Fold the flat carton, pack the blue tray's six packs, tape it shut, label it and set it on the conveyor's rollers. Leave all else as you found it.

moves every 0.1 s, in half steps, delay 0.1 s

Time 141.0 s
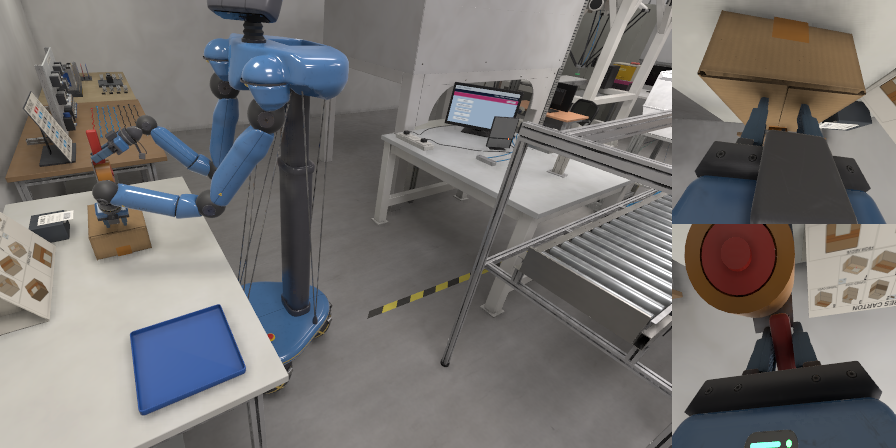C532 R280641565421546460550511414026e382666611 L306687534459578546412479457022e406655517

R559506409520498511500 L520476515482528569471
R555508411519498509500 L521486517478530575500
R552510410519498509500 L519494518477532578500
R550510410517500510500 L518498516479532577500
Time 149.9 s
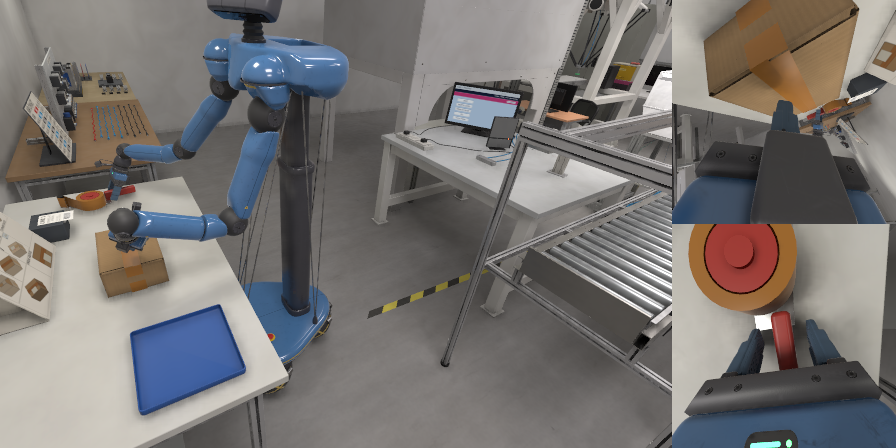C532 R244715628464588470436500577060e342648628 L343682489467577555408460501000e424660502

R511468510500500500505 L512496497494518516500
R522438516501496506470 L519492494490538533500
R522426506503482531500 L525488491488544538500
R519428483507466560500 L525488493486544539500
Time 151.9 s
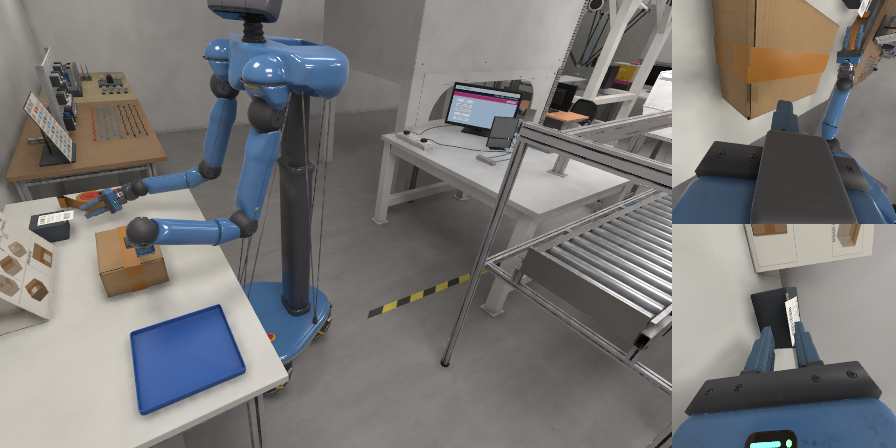C532 R253699564427521435482402489030e372664612 L353677485458566562466425557000e432663503

hold
R497500499
hold
hold
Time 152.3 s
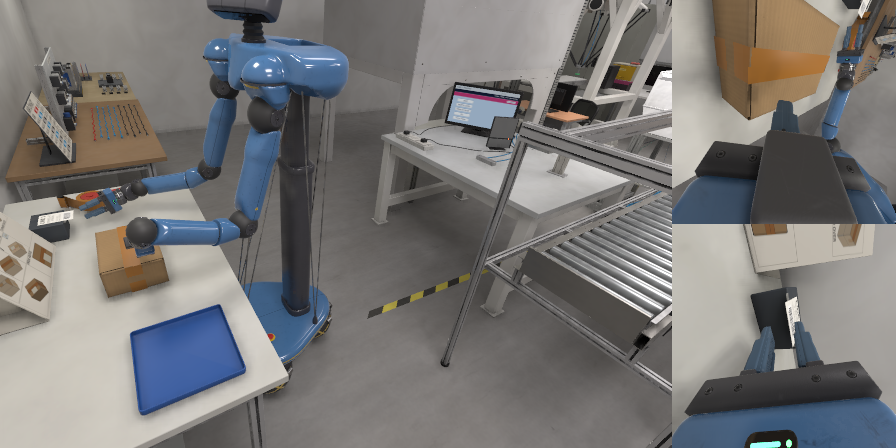C532 R252699564427521435482402489030e371664612 L353677485458566562466425557000e432663503

hold
R488500492500498500500
R473500483
R465498480500498500500
R466500482
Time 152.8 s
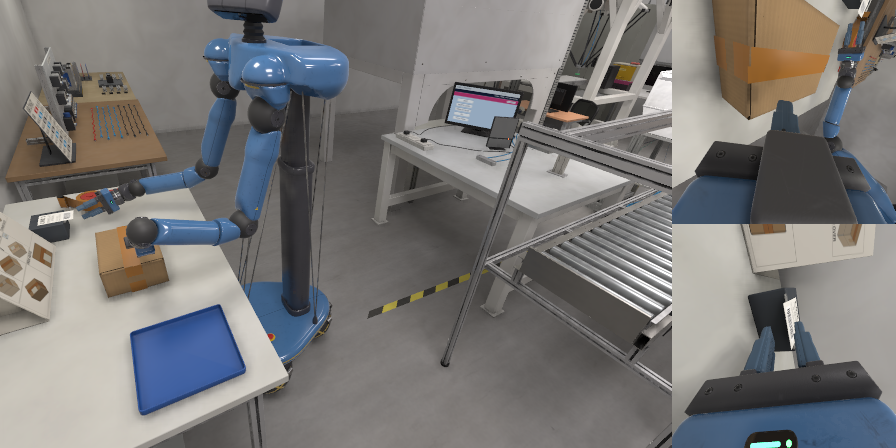C532 R248699562427521434482402489030e365662611 L353677485458566562466425557000e432663503

R467500484500498500500
R469498485500498500470
R482498488
R494500496
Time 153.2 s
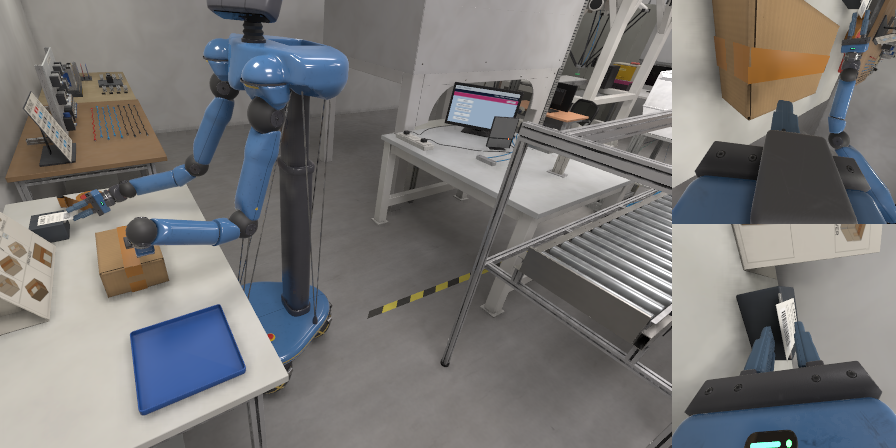C532 R241699558428521433482402489030e357658609 L353677485458566562466425557000e432663503

hold
hold
hold
hold
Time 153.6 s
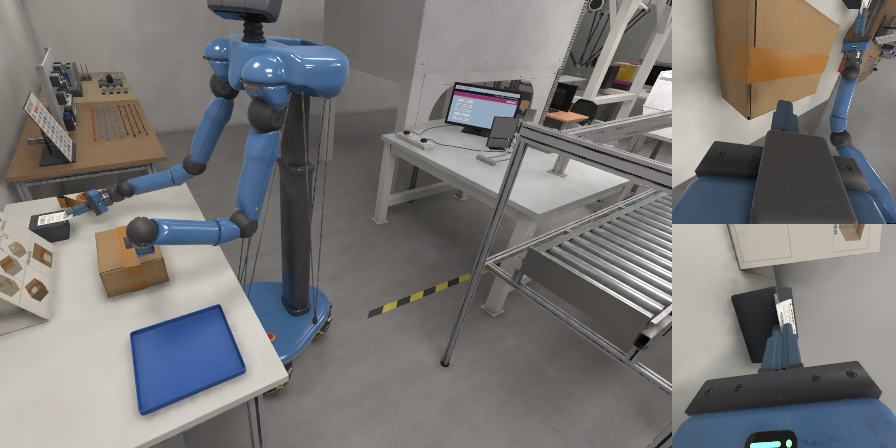C532 R241698558428520433483402490000e357658609 L353677485457566562466425557000e432663503

hold
R503508501
R514504507
R526500515
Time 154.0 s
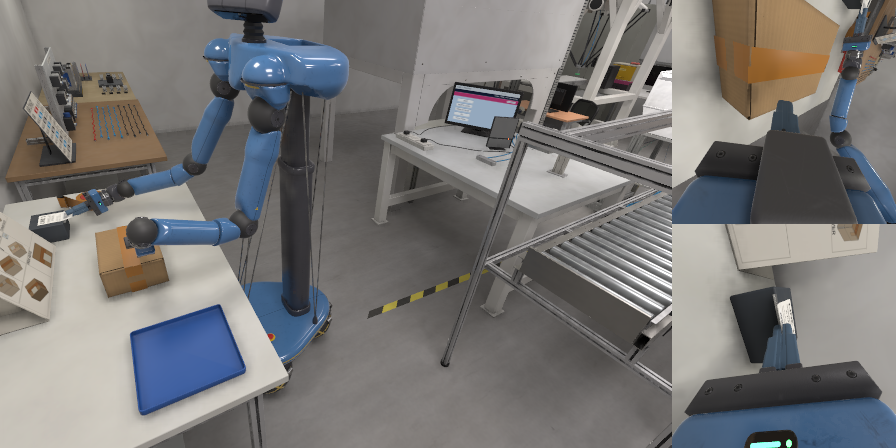C532 R241698558428520433483402490000e358659609 L353677485458566562466425557000e432663503

R533496521
R536492522
R539486524
R546486530
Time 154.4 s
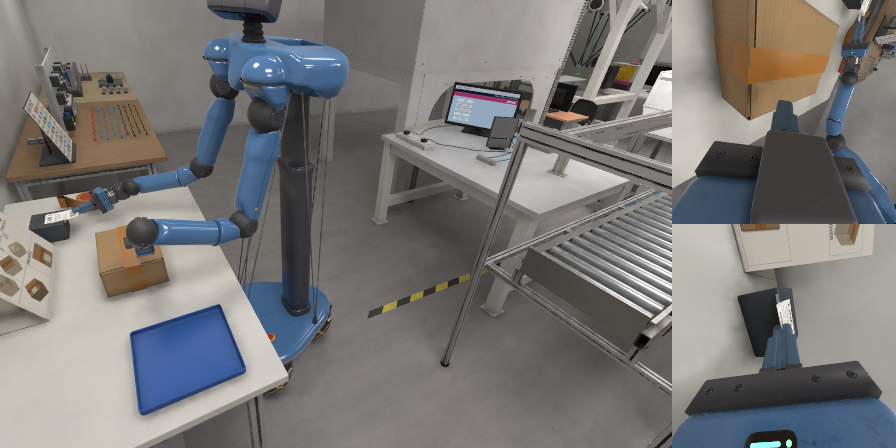C532 R248697562428521433482402489000e368663612 L353677485458566562466425557000e432663503

R550480529
R553478527500496500500
R563474514500488500500
R574468499502480499500
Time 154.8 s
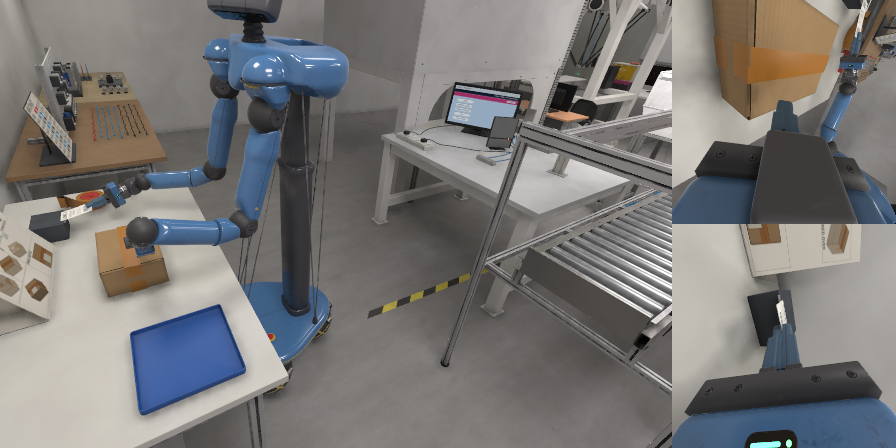C532 R260692568430521432482402488000e381666614 L353677485458566562466425557000e432663503

R583464481504470498500
R586460467504462500500
R587458460504460500500
R587458460504458498500
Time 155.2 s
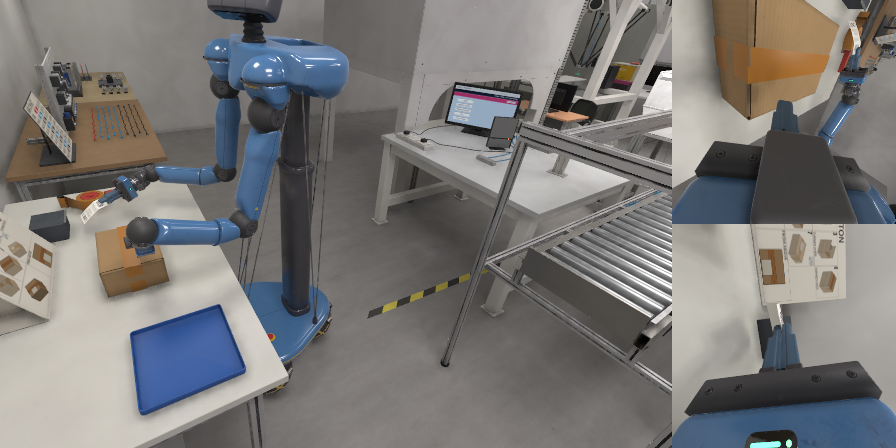C532 R278684563447524419485403481000e389667615 L353677485458566562466425557000e432663503

R587460455506456498500
R586468452506454498500
R582480443506450498500
R577490436506448498500
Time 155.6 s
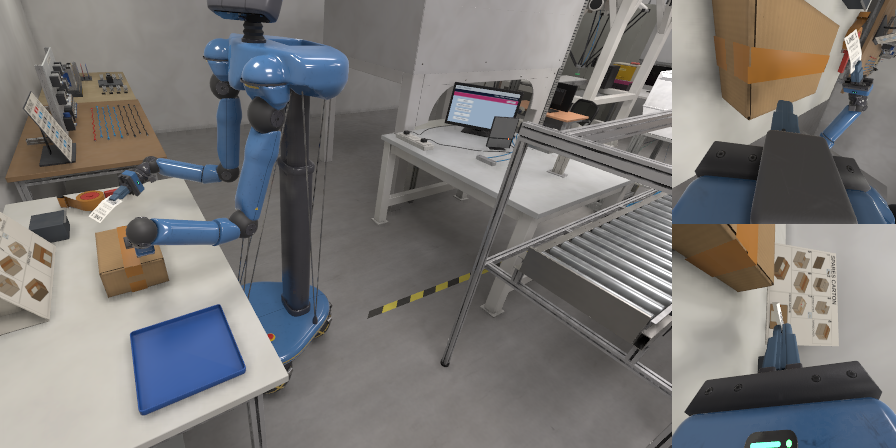C532 R297677553476529407491404473000e389667615 L353677485458566562466425557000e432663503

R573500431506446498500
R570504430506444498500
R570504430506444498500
R570504430506446499500
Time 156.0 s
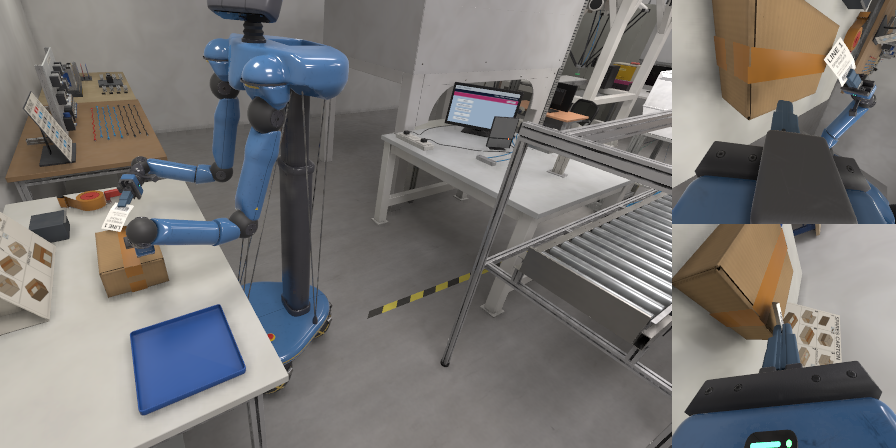C532 R312677538514533407501406467000e380666611 L353677485458566562466425557000e432663503

R572504429506446499500
R570504430506446498500
R570504430507446497500
R563502435507450497500
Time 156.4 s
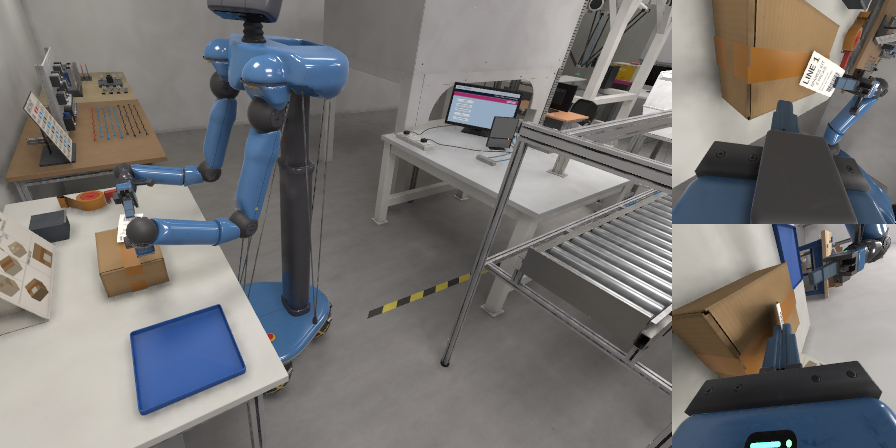C532 R329678521554537424515407465000e369662601 L353677485458566562466425557000e432663503

R540500461504468498500
R514500487
hold
hold
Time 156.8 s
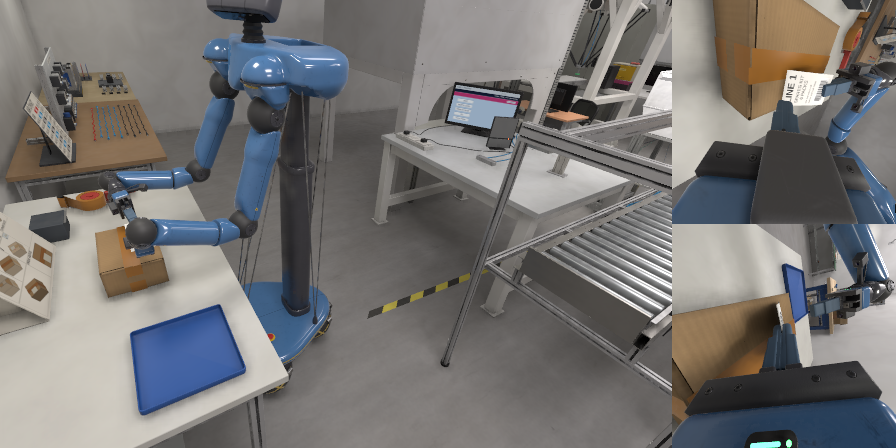C532 R334679516564538434520408466000e365660596 L353677485458566562466425557000e432663503

hold
hold
R499516503504500505500 L479508533501502497500
R497532508510500509500 L459518566
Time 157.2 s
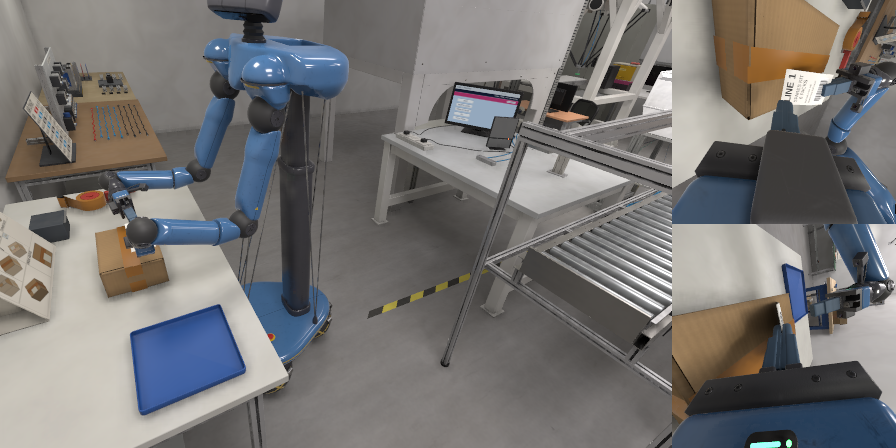C532 R334680516564540434521409465000e365660596 L351678488458566562466425557000e431663504

R496538511513500510500 L452522580501504497500
R494536511514500507500 L454522579501504497500
R497522508509500505500 L458534573
L464544562
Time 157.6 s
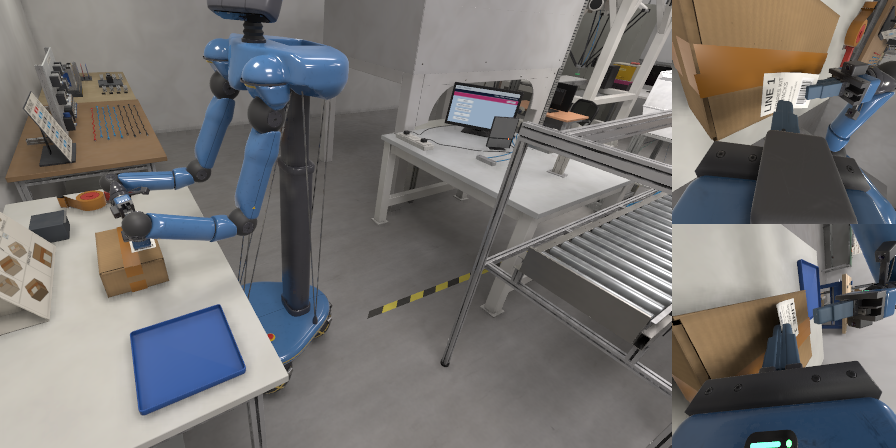C532 R333687518562548438525413458000e365660596 L342682503461567563466426557000e430664509

R500500500 L477540538500500500500
R500498500500500500514 L493528514
L501514502
hold
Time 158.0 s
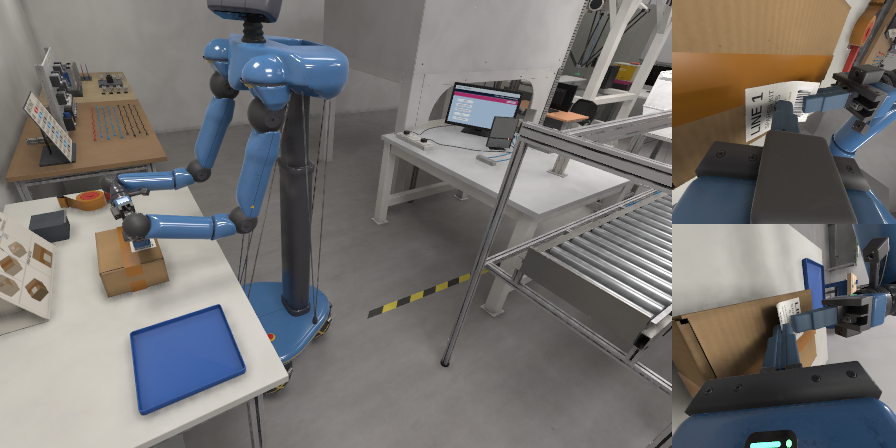C532 R333687518561549438526413457000e365660596 L338689510461567564466425557000e430664511

hold
hold
hold
hold
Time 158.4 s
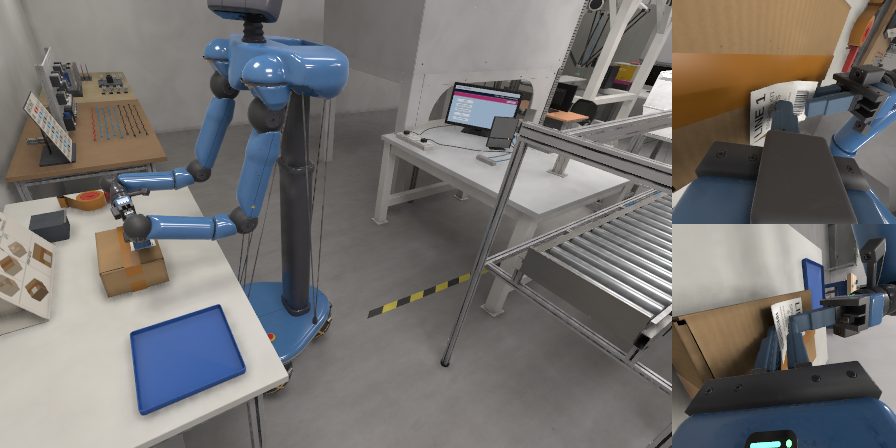C532 R333687518561549438526413457014e366660596 L338690510461566564466425557000e430664511

hold
R498500501
R492496512503500501500 L500504500
R486492523505500502500
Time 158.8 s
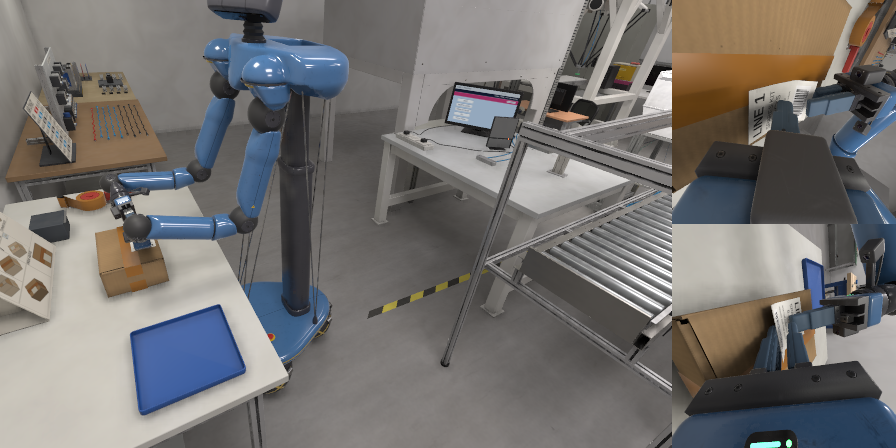C532 R333687519561549438526414457014e365660596 L338690510461566564466425557000e430664511

R479486533506500504500
R479480533508504508486
R491480510512518523500
R508480483514530537500 L502502499
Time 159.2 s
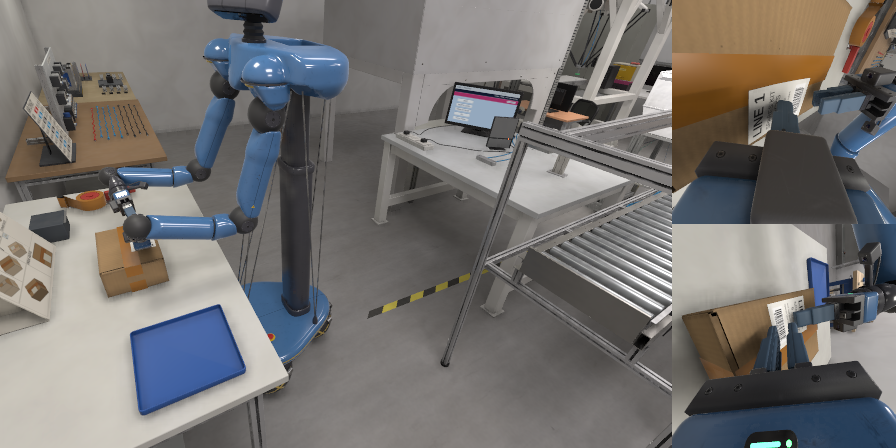C532 R329684525556556439529418451014e367661599 L338690510461567564466425557000e430664511

R523488462509522526500 L504494494
R532502449502508510500 L508488488
R533522446 L508498483
R529536452 L508512483
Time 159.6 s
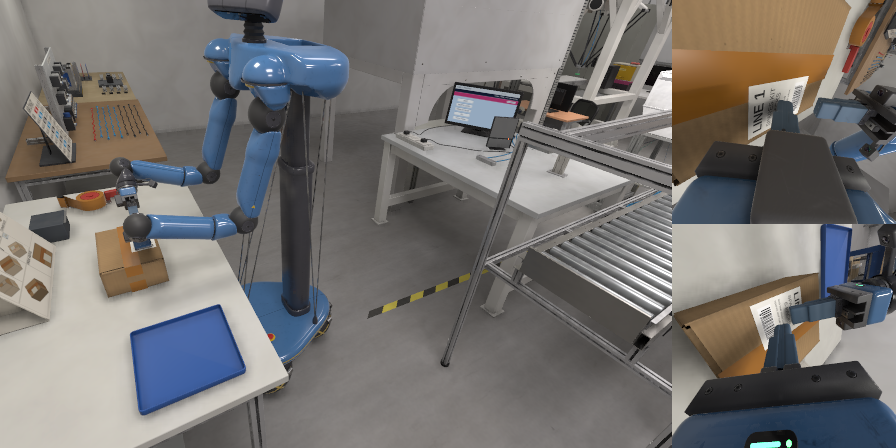C532 R335684515538567437535426442000e375663599 L340689508461567563466426557000e430664510

R518538470 L507512491
R509532490 L505504496
R496518511 L508504488
R483506527 L515504478
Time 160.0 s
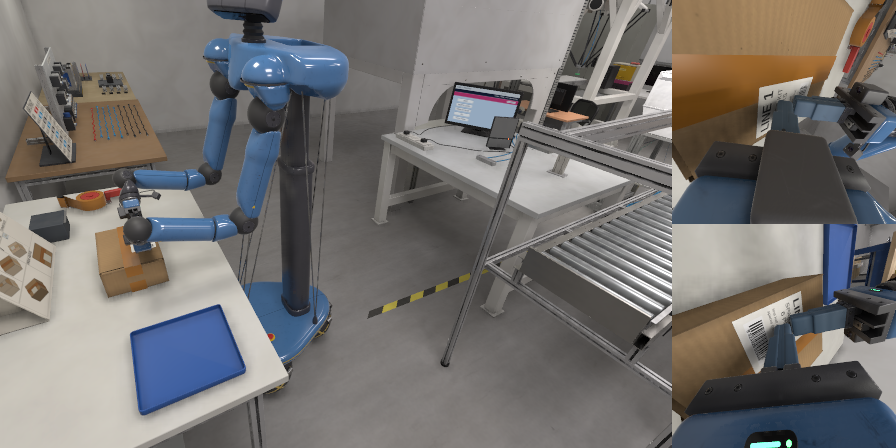C532 R338689511538567436535425443000e376663598 L340690506461566564466425557000e431664510

R477508536 L517506473
R474508540 L515506474
R478508536 L513506479
R482504530 L510502483
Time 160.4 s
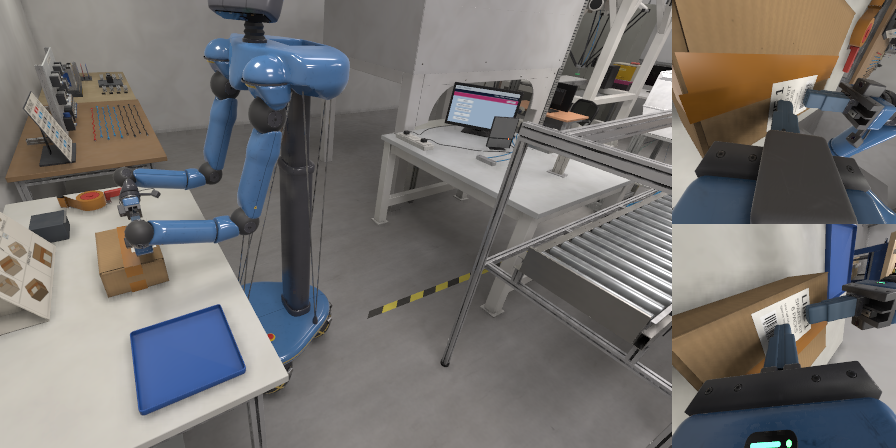C532 R333689518538566435534425444000e375664600 L344690501460566564466425556000e431664509

R484490524 L510488483
R482472523502500504520 L511470476496500500520
R462460528496500517500 L508460453486500513500
R442462538489500531540 L507462431475500524540
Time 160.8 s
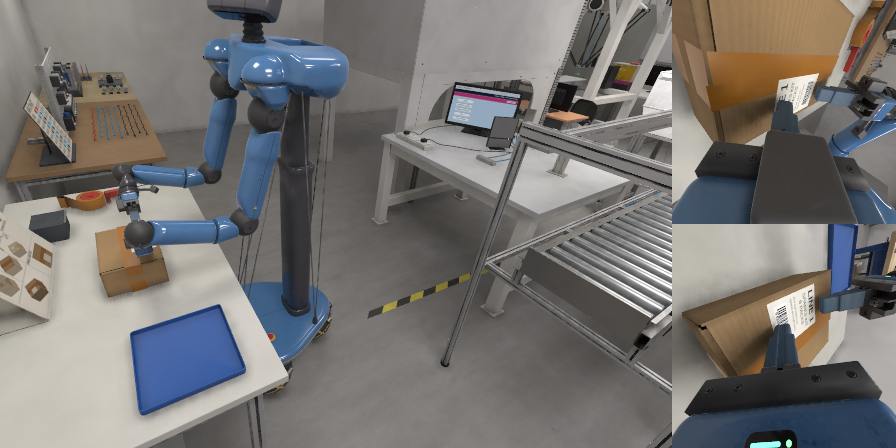C532 R330686522537567436536426443000e374664602 L345686497460567562467426558000e431664507

R440474537488500533540 L506474430474498525540
R448490531491502530540 L505490441478498520540
R461506521493502523540 L503508457485500515540
R474522516496500515540 L502520471490500511540
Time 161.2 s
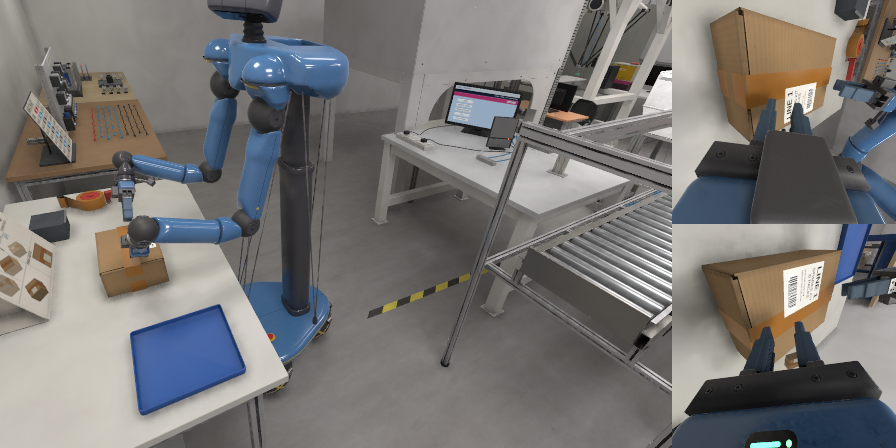C532 R317682530519569430553433449052e375664605 L346682482447569550480433571045e433664505

R488538507499500507532 L503536486493500505539
R498546501 L500548496
R504548498 L497548503
R505542496 L497542508
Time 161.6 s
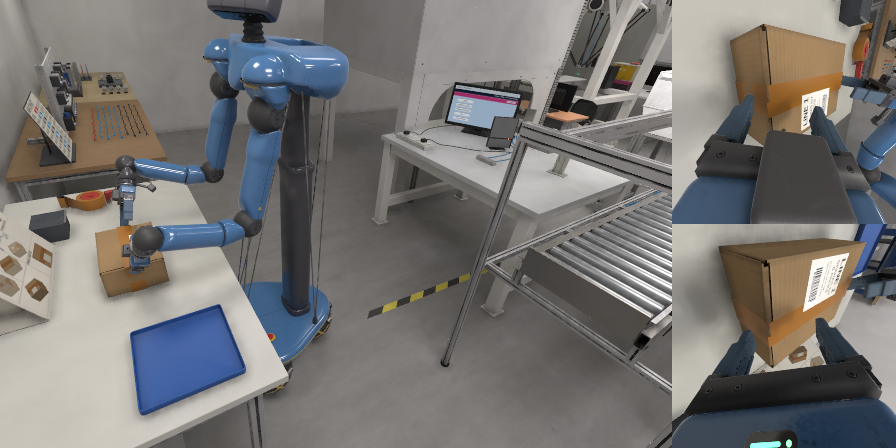C532 R315690531517569429555434449084e377665606 L346690480445569548481434573084e435664507

R503526497 L498526505
hold
R500500500 L500500500
hold
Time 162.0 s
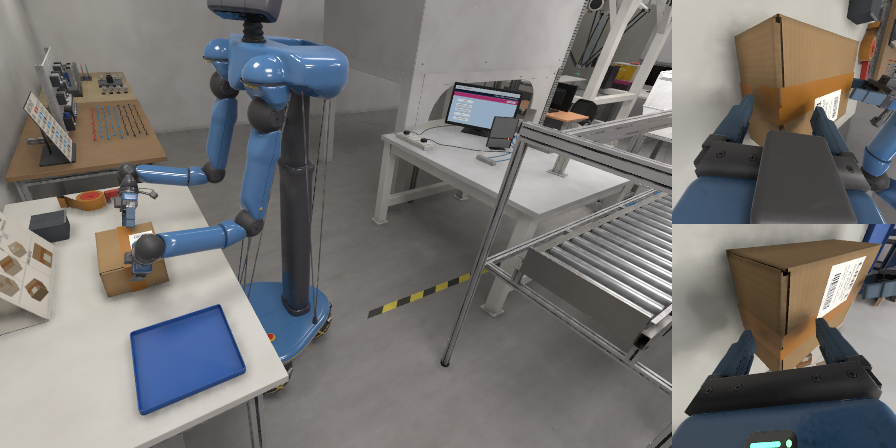C532 R316695531517569429555434449084e377665606 L346694481445569548481434573084e436665507

R501500497 L499500503
R505506491500498500500 L497506508500498500500
R506514484 L495512513500496500500
R507512482500498500500 L492512517
R508506483500498500494 L492508517500500500494
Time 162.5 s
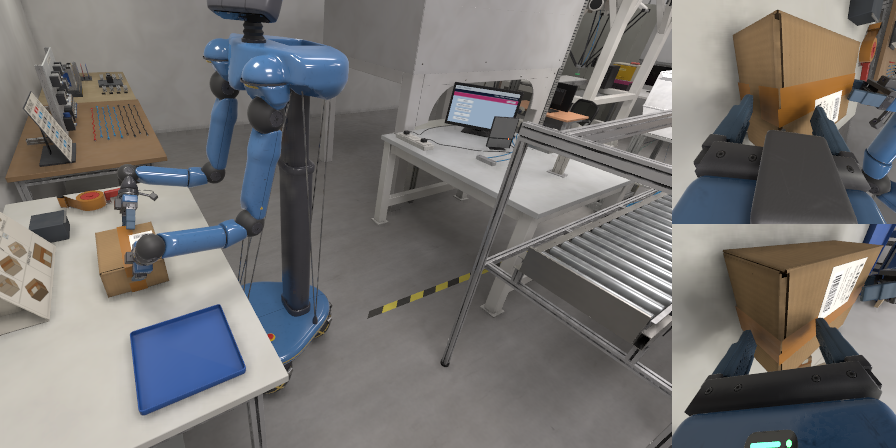C532 R317697528517569430556434449084e377665605 L345696483444569547480434573084e436665509

R510502487 L491504515
R511502486 L491502515
R511502486497498499504 L489500516503500503500
L491500515503500503494
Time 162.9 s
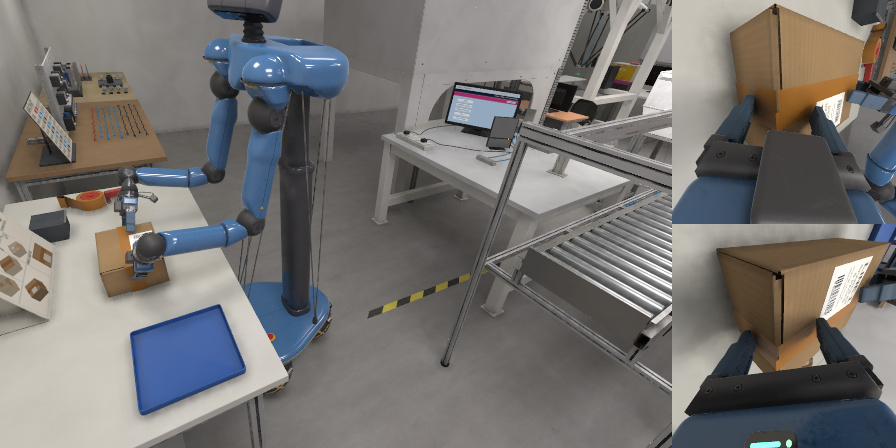C532 R317697527515571431556436447083e378665605 L344697484445570545479435573082e437665510

R513502485494496496504
L489500516
R513496485 L489496516
R513490485 L489488516504502505494
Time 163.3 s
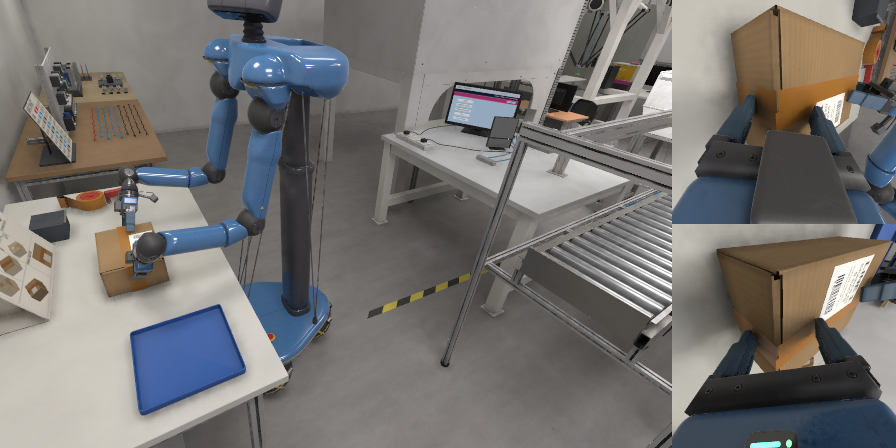C532 R317697527515571431556436447082e378665605 L345697484445570545478436573080e437665509

R513474485 L490472517
R517458488492494497504 L493456518
R521442493 L497440523
R526430500495496498500 L500430530
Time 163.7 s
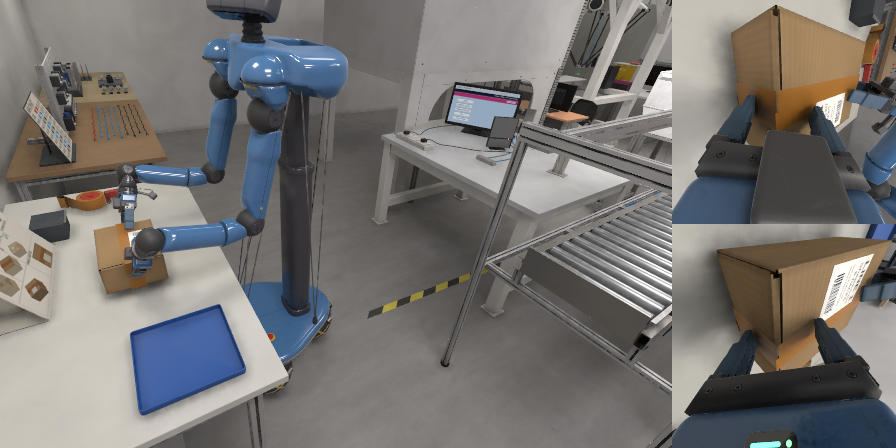C532 R317691527516571431556436447081e377665605 L345691484445571545478436574079e436665509

R533422510495496498504 L507422541506502504504
R539420520 L513420551506504504500
R545422528492498497500 L519422559
R548428531 L522426560507504506504
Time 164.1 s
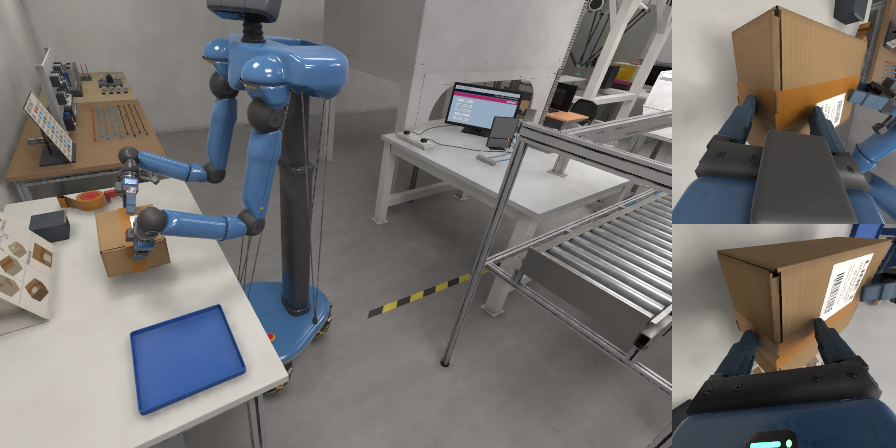C532 R321675533515571431556437446080e379665607 L349675490446571545478436574078e438665511

R543438523492496497504 L518436556
R536452513 L511450545
R527468501 L502466534507504506500
R521480493 L494480527
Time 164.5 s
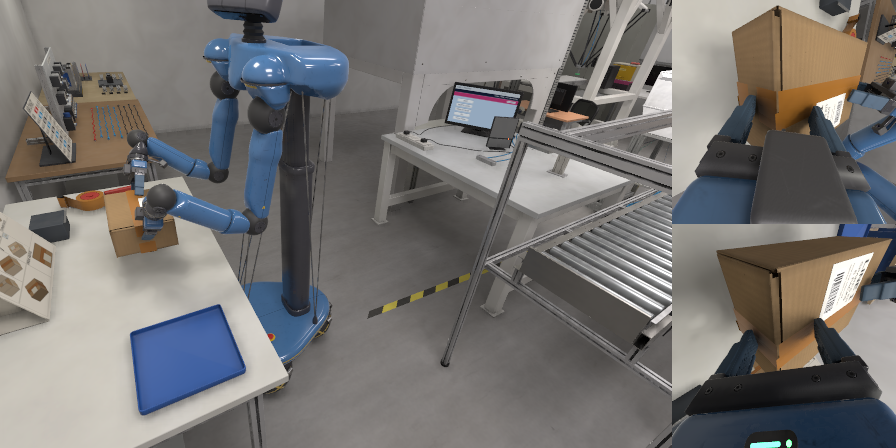C532 R327663541514571431555437446080e380666608 L355663497446571545479436574077e438666512

L492488521
R515494485
hold
hold
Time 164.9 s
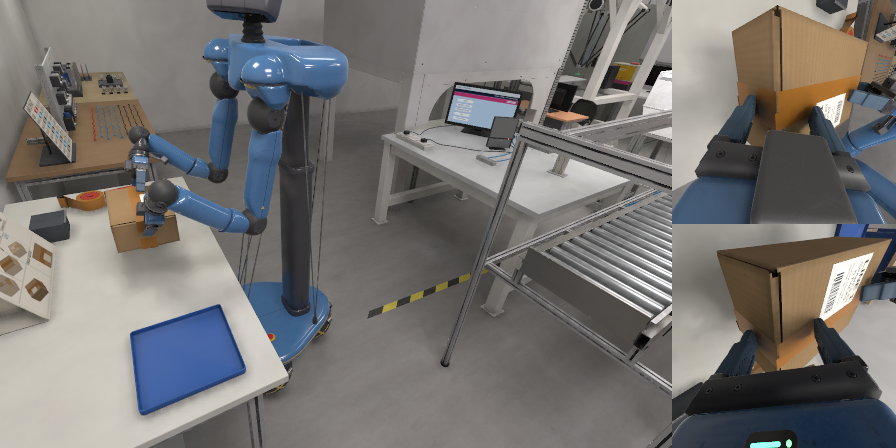C532 R328662542514571431555437446080e380666608 L355662498446571545479436574077e438666512

B500501500
B500503505
B501508513
B501513522
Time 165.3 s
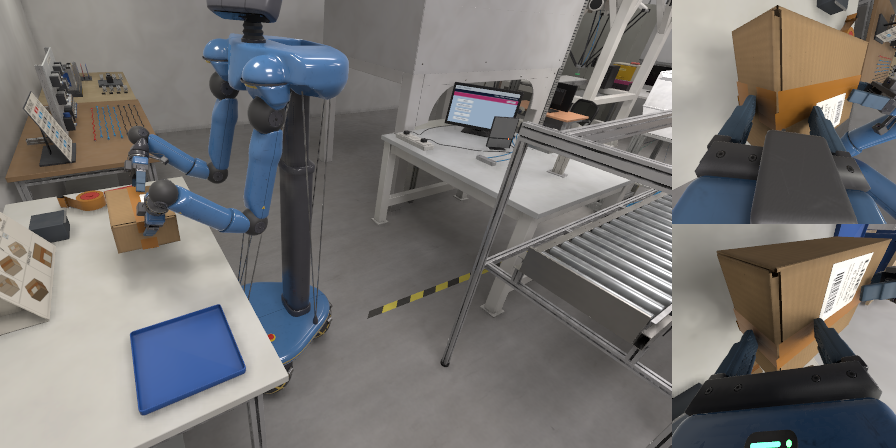C532 R329662539515571431556436447080e380666606 L357662495446571544477437574077e440666510

B501519531
R520496480494496496500 B501524540
B501528549
B501532556
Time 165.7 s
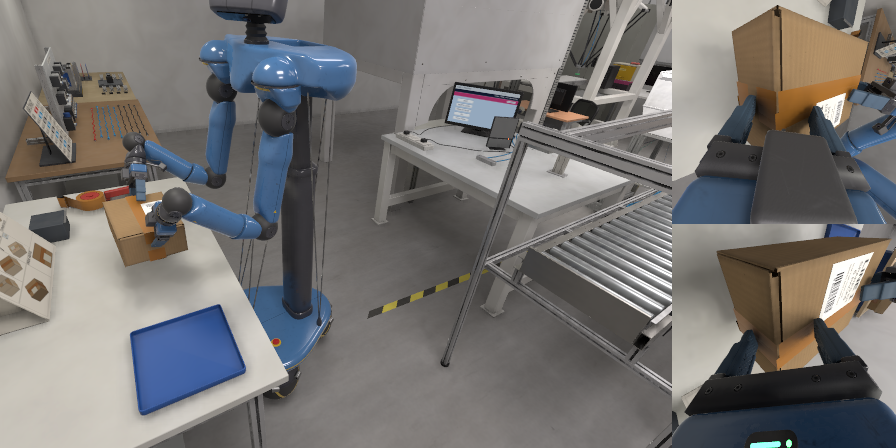C532 R340662517523571434562437453079e382666590 L372662477441571538469436571077e453666502

B501536562
B501539567
B501542572
B501544576
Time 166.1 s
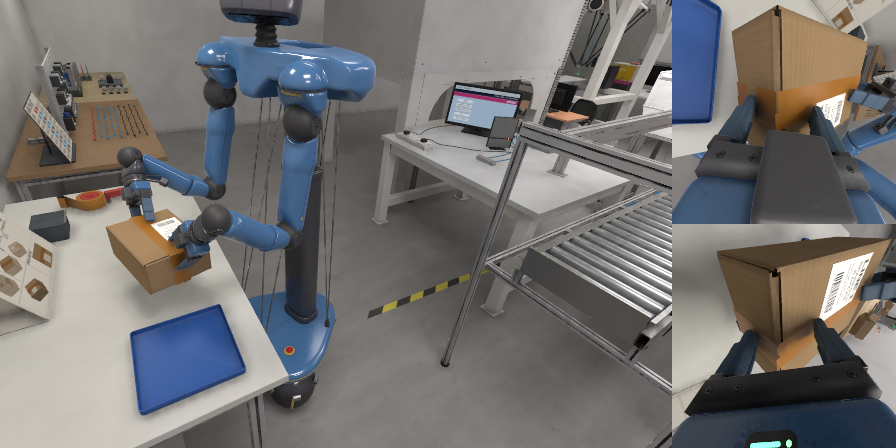C532 R367662479538571441571437469079e390666563 L408662447434571523454436562077e477666491

B501546579
B501547581
B501547581
R522496495 B500546580
